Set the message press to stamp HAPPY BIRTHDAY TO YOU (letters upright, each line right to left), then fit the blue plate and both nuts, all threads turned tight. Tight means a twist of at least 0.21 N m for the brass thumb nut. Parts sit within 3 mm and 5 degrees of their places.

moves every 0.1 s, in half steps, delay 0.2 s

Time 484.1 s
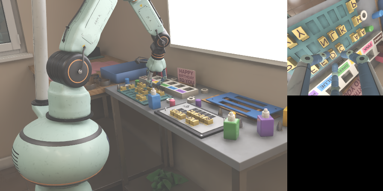C518 R500601614481592535555480581033t500476647i522513647m478512647e472479550

hold
hold
hold
R500508500
R500516500
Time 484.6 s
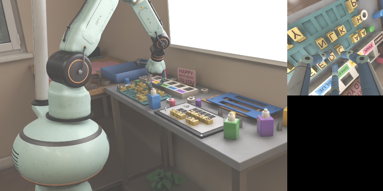C518 R500602614481591536555480581033t500476647i522513647m478512647e472479550

R500518500
R500516500500502498500
R500510498
hold
hold
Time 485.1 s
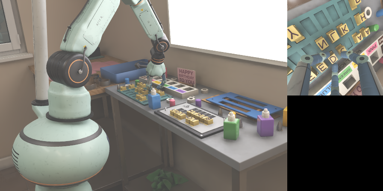C518 R500606614482592536555479581033t500476647i522513647m478512647e473481552

Rt500506500i495497500m505497500
hold
Rt500506500i495497500m506497500
Rt500503499i497498499m504498498
Rt500506497i494497497m508495496
Rt500509495i491495494m511492493
